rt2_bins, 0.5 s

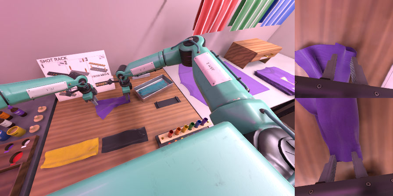R 627 -46 860, -1 7 -100, 100 -6 -2, 32. L 652 169 860, 0 -7 -100, 100 -5 0, 28. Base. Camera 129 -26 1418, 60 -22 -77, -35 -94 0

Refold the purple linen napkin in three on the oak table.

0 128 128 125 128 128 128 180 128 128 126 128 128 128 190 128 128 128
